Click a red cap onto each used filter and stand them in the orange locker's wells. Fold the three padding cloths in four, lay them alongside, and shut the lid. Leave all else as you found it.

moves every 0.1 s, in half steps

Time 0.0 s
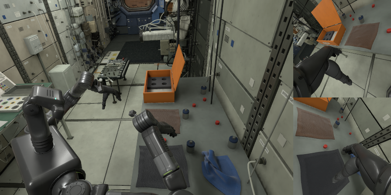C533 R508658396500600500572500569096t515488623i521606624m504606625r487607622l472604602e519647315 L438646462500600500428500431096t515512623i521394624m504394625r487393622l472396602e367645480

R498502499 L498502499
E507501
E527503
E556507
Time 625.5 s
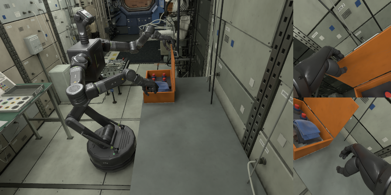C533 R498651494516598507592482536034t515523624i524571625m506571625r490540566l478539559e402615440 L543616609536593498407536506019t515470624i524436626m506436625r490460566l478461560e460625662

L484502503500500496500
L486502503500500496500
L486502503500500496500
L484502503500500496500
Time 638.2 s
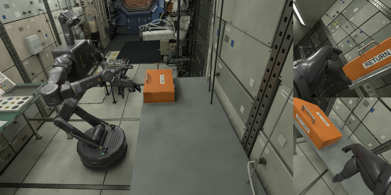C533 R464652496516598507592483536096t515488623i524605625m506607626r490540566l478539559e369613440 L450668616590544494456590503096t515512623i524395625m507394626r490460566l478461560e366659692

hold
L492500503
hold
hold
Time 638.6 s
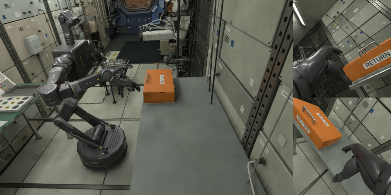C533 R463650496517598507592482536096t515488623i524605625m506607626r490540566l478539559e369613440 L448667616590543494457590503096t515512623i524395625m507394626r490460566l478461560e365658693

hold
hold
hold
R500502502 L500502502
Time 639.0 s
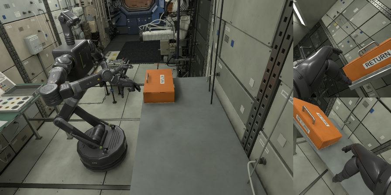C533 R463651496516598507592482536096t515488623i524605625m506607626r490540566l478539559e369613440 L449667616590544494457590503096t515512623i524395625m507394626r490460566l478461560e365658693

hold
hold
hold
hold
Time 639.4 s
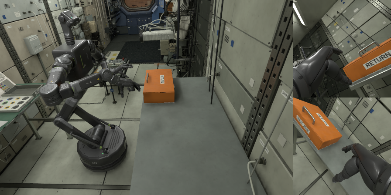C533 R463650496516598507592482536096t515488623i524605625m506607626r490540566l478539559e369613440 L449667616590544494457590503096t515512623i524395625m507394626r490460566l478461560e365658693

hold
hold
hold
hold
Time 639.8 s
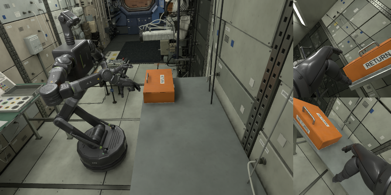C533 R463650496516598507592482536096t515488623i524605625m506607626r490540566l478539559e369613440 L449667616590543494457590503096t515512623i524395625m507394626r490460566l478461560e365658693

hold
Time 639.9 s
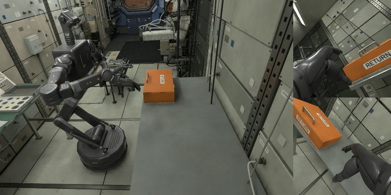C533 R463650496516598507592482536096t515488623i524605625m506607626r490540566l478539559e369613440 L449667616590543494457590503096t515512623i524395625m507394626r490460566l478461560e365658693

hold
hold
hold
hold
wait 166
done
